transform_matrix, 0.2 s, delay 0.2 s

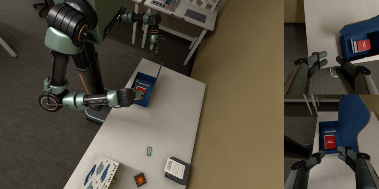R 339 -174 1051, 8 63 -77, 100 -8 5, 30, tips 0 -24 145, 12 22 146, -12 24 147. L 349 239 1022, 24 -21 -95, -22 -96 15, 21, tips 0 20 145, 12 -19 146, -12 -18 146. Base. Camera 402 -589 1753, -3 51 -86, 95 29 14
right matrix: 0.031 0.996 0.085 0.339 0.771 -0.077 0.632 -0.174 0.636 0.046 -0.771 1.051; gripper: 0.030; thumb: 0.000 -0.024 0.145; index: 0.012 0.022 0.146; middle: -0.012 0.024 0.147
left matrix: 0.943 -0.225 0.244 0.349 -0.175 -0.962 -0.209 0.239 0.282 0.154 -0.947 1.022; gripper: 0.021; thumb: 0.000 0.020 0.145; index: 0.012 -0.019 0.146; middle: -0.012 -0.018 0.146
base: 0.000 0.000 0.000

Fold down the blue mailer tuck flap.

right matrix: 0.035 0.999 0.034 0.403 0.580 -0.048 0.813 -0.152 0.814 -0.009 -0.581 1.115; gripper: 0.023; thumb: 0.000 -0.019 0.145; index: 0.012 0.019 0.146; middle: -0.012 0.019 0.146
left matrix: 0.775 -0.605 0.179 0.377 -0.468 -0.742 -0.480 0.205 0.424 0.289 -0.858 1.102; gripper: 0.024; thumb: 0.000 0.021 0.146; index: 0.012 -0.020 0.147; middle: -0.012 -0.020 0.147
